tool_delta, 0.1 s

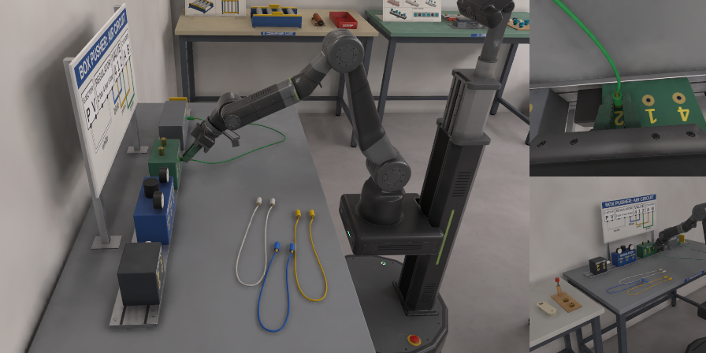R -231 732 1277, -64 76 -4, 7 0 -100, 13. Base. Camera 791, 1 53 85, 100 -3 0

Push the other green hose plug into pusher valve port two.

R501500498500500500516 B500500500
